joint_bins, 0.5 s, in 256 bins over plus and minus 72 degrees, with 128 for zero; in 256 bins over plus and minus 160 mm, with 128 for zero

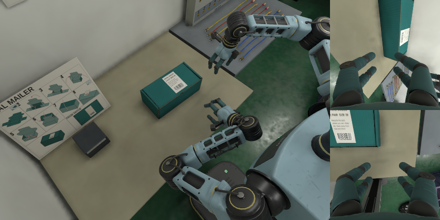R joints 101 43 -90 97 -84 94 -35, 506 -174 1038, 7 0 -100, -1 -100 0, 60, tips 19 -38 131, 19 38 131, -19 38 131, -19 -38 131. L joints 48 16 -84 133 -1 -110 -102, 386 -21 959, 78 -11 -62, 61 -9 79, 40, tips 19 28 131, 19 -28 131, -19 -28 131, -19 28 131. Torso joints 691. Base. Camera 194 395 1722, 37 -30 -88, -64 -77 -1

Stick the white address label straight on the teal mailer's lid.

128 128 128 127 128 128 128 137 128 128 128 128 128 128 128 128 128 128 128 128 128 128 128 128 128 128 128 90 128 128 128 128 128 128 128 128 128 128 128 128 128 128 128 128
